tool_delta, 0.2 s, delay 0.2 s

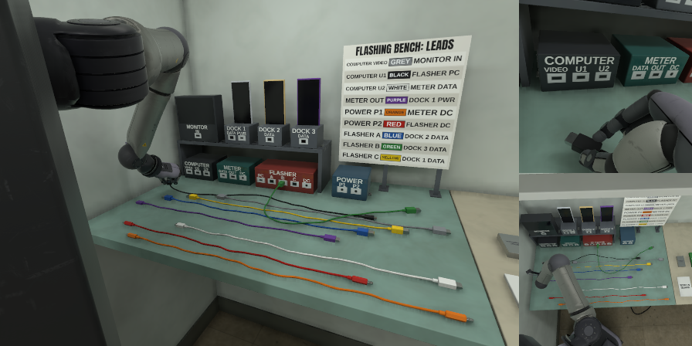R -311 319 886, -28 78 56, 90 0 44, 5, tips 14 27 105, 13 50 106, 6 38 53, -8 37 47. Base. Camera 362, -2 33 95, 100 5 0

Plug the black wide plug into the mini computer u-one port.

R472496479474499532495t501510497i502491497r500500500 B500500500
